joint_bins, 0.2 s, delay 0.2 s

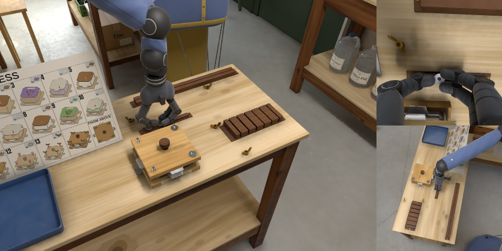R joints 114 36 -124 101 -68 15 47, 790 -246 874, -1 0 -100, -25 97 0, 8, tips 0 -19 158, 15 11 160, -15 11 160. Torso joints 603. Base. Camera 1572 -300 1626, -70 14 -70, 20 98 0

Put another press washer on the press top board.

133 127 127 128 127 132 128 0 128 128 128 128 128 128 128 128 128 127 128 128 128
